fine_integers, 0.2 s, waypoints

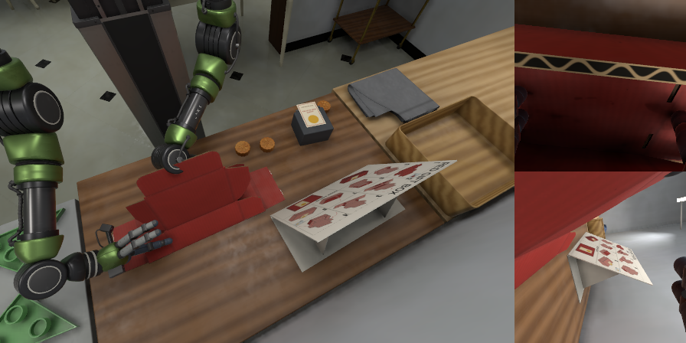R 466 -111 130, -4 100 -4, 7 4 100, 126, tips 0 -90 138, 12 74 147, -12 74 147. L 392 47 18, 31 -2 -95, -2 100 -3, 126, tips 0 75 145, 12 -74 147, -12 -74 147. Base. Camera 680 41 736, -41 22 -88, 41 91 3
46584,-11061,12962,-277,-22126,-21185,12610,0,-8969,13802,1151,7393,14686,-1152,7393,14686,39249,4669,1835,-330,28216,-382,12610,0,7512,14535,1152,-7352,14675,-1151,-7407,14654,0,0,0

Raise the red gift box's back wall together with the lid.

48726,-11314,13404,-789,-21731,-21240,12610,0,-9802,13157,1152,7330,14685,-1152,7330,14685,39046,4950,271,-222,28278,-354,11691,0,5430,15132,1152,-3968,15363,-1151,-7410,14652,5,-6,0
